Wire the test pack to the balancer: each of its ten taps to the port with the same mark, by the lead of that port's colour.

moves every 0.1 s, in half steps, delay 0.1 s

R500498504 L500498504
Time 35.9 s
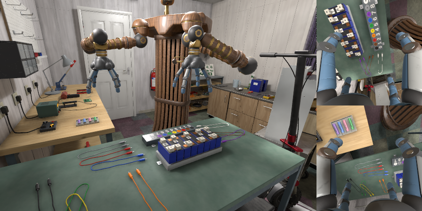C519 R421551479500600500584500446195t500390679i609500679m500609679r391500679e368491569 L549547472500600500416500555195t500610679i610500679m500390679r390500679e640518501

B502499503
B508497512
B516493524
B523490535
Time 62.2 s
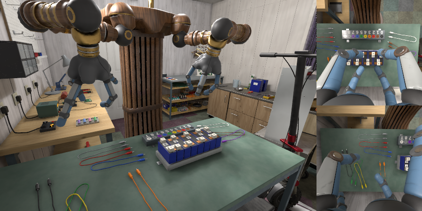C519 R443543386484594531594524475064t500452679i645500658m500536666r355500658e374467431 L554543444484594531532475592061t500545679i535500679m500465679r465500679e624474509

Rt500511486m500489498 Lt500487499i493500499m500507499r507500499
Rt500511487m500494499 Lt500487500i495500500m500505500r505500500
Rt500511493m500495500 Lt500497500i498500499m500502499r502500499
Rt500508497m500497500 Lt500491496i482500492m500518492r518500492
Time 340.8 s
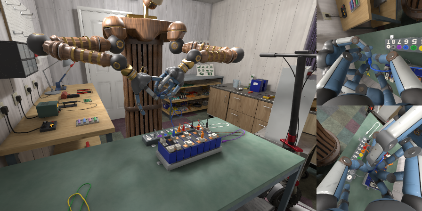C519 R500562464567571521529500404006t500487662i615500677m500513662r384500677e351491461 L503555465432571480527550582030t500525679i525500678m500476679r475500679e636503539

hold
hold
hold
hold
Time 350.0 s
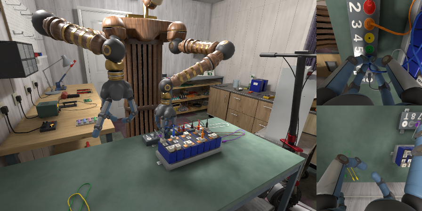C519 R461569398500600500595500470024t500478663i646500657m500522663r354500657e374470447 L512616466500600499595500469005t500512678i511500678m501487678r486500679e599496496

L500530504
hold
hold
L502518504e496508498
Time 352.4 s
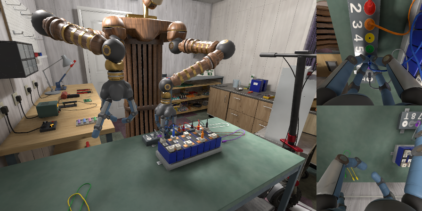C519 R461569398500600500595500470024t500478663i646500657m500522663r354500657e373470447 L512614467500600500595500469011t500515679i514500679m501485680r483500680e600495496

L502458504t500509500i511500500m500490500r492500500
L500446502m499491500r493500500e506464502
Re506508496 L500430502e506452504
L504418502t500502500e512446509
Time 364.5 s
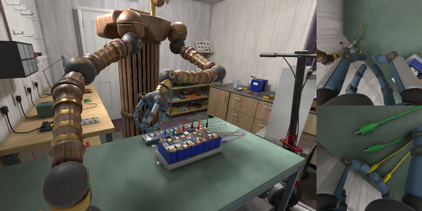C519 R458632310499600501586500552006t500488662i640500662m500513662r364500666e428517401 L486579408461571442469550581030t500525679i525500679m500475678r475500679e598532511

Rr508500505
R500496504i492500506r508500505
R500474504r508500505
R498450506i492500506r508500504
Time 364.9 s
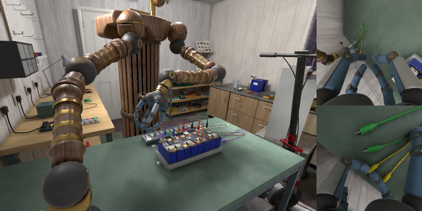C519 R458631311499600501586500552006t500488662i638500664m500513662r374500672e428517401 L486579408461571442469550581030t500525679i525500679m500475678r475500679e598532511

R489434521498506498500i492500505r506500503e454456506
R478428539498514498500i492500505e435446513
R463422560500520498500i492500505r504500501e417440526
R455416574502524498500i491500505r503500501e412436536
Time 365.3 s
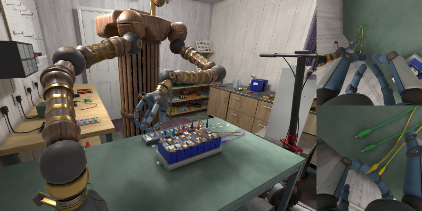C519 R456619314500600499588501547006t500488662i628500671m500513662r382500676e415506403 L486580408461571442469550581030t500525679i525500679m500475678r475500679e598532511

R452414578502526500500i492500504e412432548
R452414580502526500500e420436550
R452414578502526498500i495500502e428436553 Le496498496
R454412576502528498500e435436557
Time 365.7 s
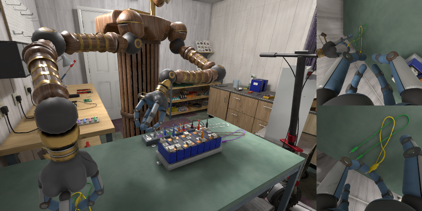C519 R445601330500600498595501530006t500488662i619500676m500513662r385500677e394489414 L486579408461571442469550581030t500525679i525500679m500475678r475500679e598532511

R459402568504528500500e448436552
R465394558504528500500e462434546
R474384541502528500500e476428539
R483380529502528498500e489428531
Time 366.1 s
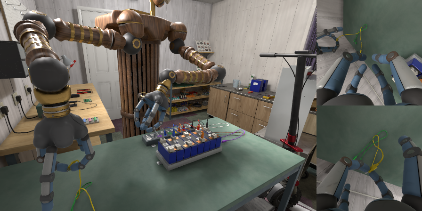C519 R436580344500600498600500509006t500488662i616500677m500513662r385500677e380473427 L486579408461571442469550581030t500525679i525500679m500475678r475500679e598532511

R493376514504528498500e501434520
R498374506504526500500e509438514
R500374502502526500500e515438511
R500376502502528500500e517440511
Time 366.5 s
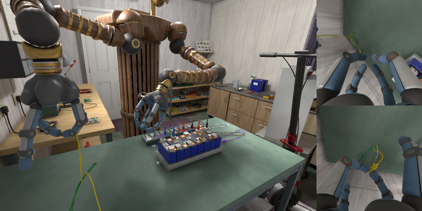C519 R433554348500600499599500488006t500488662i616500677m500513662r385500677e378456434 L486579408461571442469550581030t500525679i525500679m500475678r475500679e598532511

R500384502502526500500e510462508
R500398502500522498500e498500502
R500420502500516498500e492524496
R498436502502512500500e497526488
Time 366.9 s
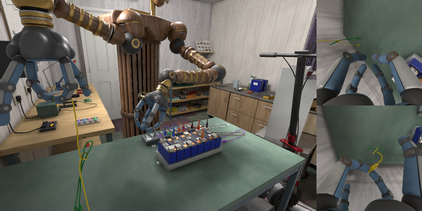C519 R434529348500600499595500469006t500488662i616500677m500513662r385500677e379447438 L486579408461571442469550581030t500525679i525500679m500475678r475500679e598532511

R498444502502512500500e501520486
R500446502500512500500e506504490
R502444504500510500500
R502442506500510500500e512494489
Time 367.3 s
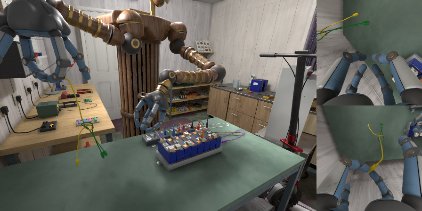C519 R433516348500600499592499460006t500488662i616500677m500513663r385500677e378449438 L486580408461571442469550581030t500525679i525500679m500475678r475500679e598532511

R500442506500512500500e507506488
R498444504500512500500e509500488
R498448502500510500500e516486489
R500454502500510500500
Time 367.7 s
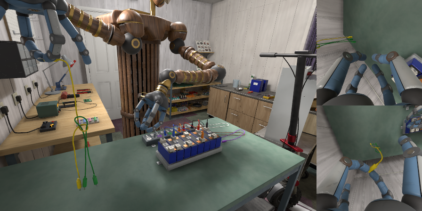C519 R433504348500600499588499452006t500488662i616500677m500513663r385500677e379448438 L486579408461571442469550581030t500525679i525500679m500475678r475500679e598532511

R502468504
hold
hold
R498500504
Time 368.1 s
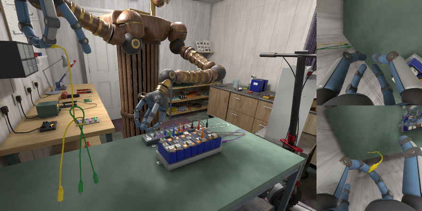C519 R433498348500600499585499448006t500488662i616500677m500513663r385500677e380445438 L486579408461571442469550581030t500525679i525500679m500475678r475500679e598532511

hold
hold
hold
hold
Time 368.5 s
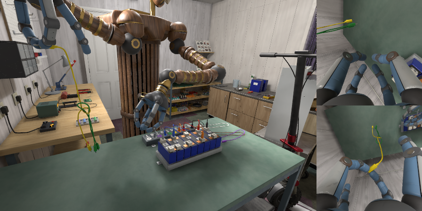C519 R433498348500600499586499448006t500488662i616500677m500513663r385500677e380445438 L486579408461571442469550581030t500525679i525500679m500475678r475500679e598532511

hold
hold
hold
hold
